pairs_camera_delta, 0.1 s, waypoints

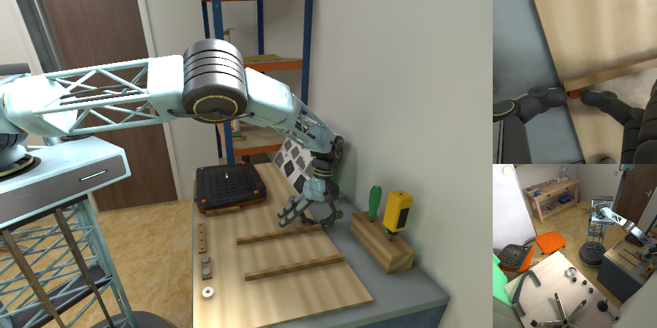R 242 211 856, -5 96 27, -99 -7 9, 17, tips 0 -23 158, 30 119 162, 0 18 160, -30 122 159. Base. Camera 588, -5 -90 -43

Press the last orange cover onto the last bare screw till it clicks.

position x=+0 y=+0 z=+0 rotation rx=+0.0 ry=+0.3 rz=+0.1 grip=-2 thumb thumb_x=+0 thumb_y=-3 thumb_z=+0 index index_x=+0 index_y=+6 index_z=-6 middle middle_x=+0 middle_y=-5 middle_z=+0 ring ring_x=+0 ring_y=+3 ring_z=-3 | base forward=+1 left=+0 turn_left=+0.0
